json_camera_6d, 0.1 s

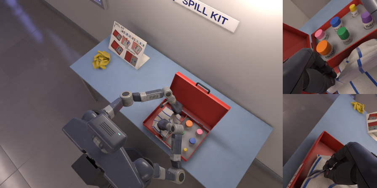R 157 273 1496, 4 46 89, -72 -60 35, 0, tips 13 42 125, 23 53 126, 1 51 126, -13 47 122, -28 49 109. L 274 155 1552, 4 46 89, -77 -56 32, 0, tips 11 -40 124, 21 -50 126, 1 -50 125, -13 -47 122, -27 -49 109. Base. Camera 2393, -4 -46 -89
{"right": {"position": [0.157, 0.273, 1.496], "rotation": [-0.692, 0.654, -0.306, -0.721, -0.599, 0.349], "gripper": 0.000, "thumb": [0.013, 0.042, 0.125], "index": [0.023, 0.053, 0.126], "middle": [0.001, 0.051, 0.126], "ring": [-0.013, 0.047, 0.122], "little": [-0.028, 0.049, 0.109]}, "left": {"position": [0.274, 0.155, 1.552], "rotation": [-0.642, 0.692, -0.331, -0.766, -0.557, 0.321], "gripper": 0.000, "thumb": [0.011, -0.040, 0.124], "index": [0.021, -0.050, 0.126], "middle": [0.001, -0.050, 0.125], "ring": [-0.013, -0.047, 0.122], "little": [-0.027, -0.049, 0.109]}, "base": [0.000, 0.000, 0.000]}

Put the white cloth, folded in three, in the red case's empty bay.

{"right": {"position": [0.138, 0.269, 1.522], "rotation": [-0.692, 0.655, -0.303, -0.720, -0.601, 0.346], "gripper": 0.000, "thumb": [0.020, 0.080, 0.105], "index": [0.019, 0.032, 0.115], "middle": [0.005, 0.039, 0.119], "ring": [-0.013, 0.047, 0.122], "little": [-0.028, 0.049, 0.109]}, "left": {"position": [0.256, 0.151, 1.578], "rotation": [-0.643, 0.691, -0.331, -0.765, -0.559, 0.320], "gripper": 0.000, "thumb": [0.020, -0.077, 0.104], "index": [0.019, -0.028, 0.115], "middle": [0.005, -0.040, 0.119], "ring": [-0.013, -0.048, 0.122], "little": [-0.027, -0.049, 0.109]}, "base": [0.000, 0.000, 0.000]}
